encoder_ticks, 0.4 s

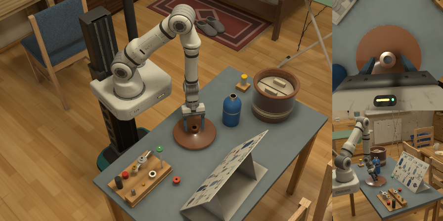R joints -37 40 140 68 -22 2, 385 150 46, 31 -20 -93, -54 -84 0, 75. Torso joints 534. Base. Camera 1260 -625 1467, -55 39 -74, 63 77 -6
1622,2508,3645,2826,1795,2069,75,534,0,0,2048

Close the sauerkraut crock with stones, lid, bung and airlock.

1623,2510,3644,2822,1795,2072,35,534,0,0,2048
